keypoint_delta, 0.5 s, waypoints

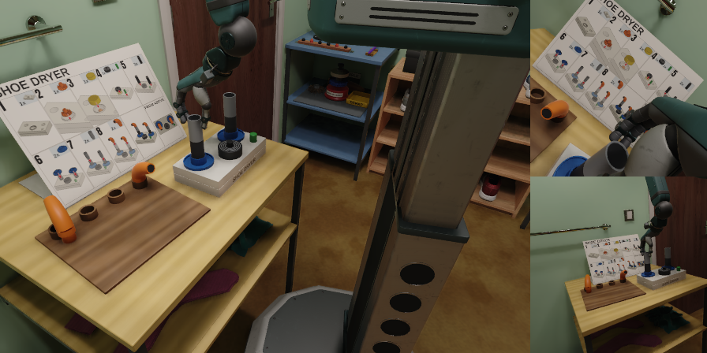R -161 403 776, -4 100 -5, -83 0 55, 42, tips 15 18 124, 24 75 126, 6 75 125. Base. Camera 577, 1 59 81, 100 -2 0

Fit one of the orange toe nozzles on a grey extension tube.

R470473493504492468502503480t500499500i500501500m500500500
